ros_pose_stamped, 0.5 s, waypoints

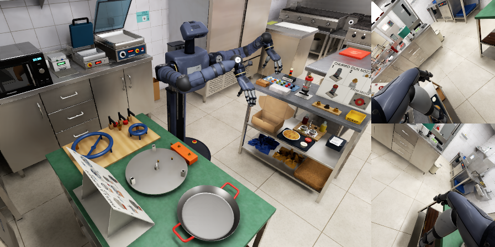R 600 11 1150, 0 0 -100, 100 0 0, 96, tips 15 -12 123, 21 106 124, 4 106 125, -13 107 122, -28 104 102. L 424 441 1169, 0 0 -100, -100 0 0, 96, tips 15 12 123, 21 -106 124, 4 -106 125, -13 -107 122, -28 -104 102. Base. Camera 1353 -955 1819, -66 47 -59, 57 82 2
right_pose: {position: {x: 0.6002, y: 0.0115, z: 1.1504}, orientation: {x: 0.707, y: 0.707, z: -0.001, w: 0.001}}
right_gripper: {position: 0.0960}
right_thumb: {thumb_x: 0.0149, thumb_y: -0.0120, thumb_z: 0.1231}
right_index: {index_x: 0.0211, index_y: 0.1056, index_z: 0.1242}
right_middle: {middle_x: 0.0040, middle_y: 0.1063, middle_z: 0.1253}
right_ring: {ring_x: -0.0125, ring_y: 0.1067, ring_z: 0.1216}
right_little: {little_x: -0.0282, little_y: 0.1044, little_z: 0.1022}
left_pose: {position: {x: 0.4238, y: 0.4415, z: 1.1690}, orientation: {x: 0.707, y: -0.707, z: 0.001, w: 0.001}}
left_gripper: {position: 0.0960}
left_thumb: {thumb_x: 0.0150, thumb_y: 0.0120, thumb_z: 0.1231}
left_index: {index_x: 0.0211, index_y: -0.1056, index_z: 0.1242}
left_middle: {middle_x: 0.0040, middle_y: -0.1062, middle_z: 0.1253}
left_ring: {ring_x: -0.0126, ring_y: -0.1069, ring_z: 0.1215}
left_little: {little_x: -0.0282, little_y: -0.1044, little_z: 0.1022}
base: {forward: 0.0000, left: 0.0000, turn_left: 0.000}

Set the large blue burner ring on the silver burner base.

right_pose: {position: {x: 0.5993, y: 0.0081, z: 1.1506}, orientation: {x: 0.707, y: 0.707, z: 0.000, w: 0.000}}
left_pose: {position: {x: 0.4238, y: 0.4394, z: 1.1704}, orientation: {x: 0.707, y: -0.707, z: 0.000, w: 0.000}}
base: {forward: 0.0240, left: -0.0022, turn_left: -0.189}
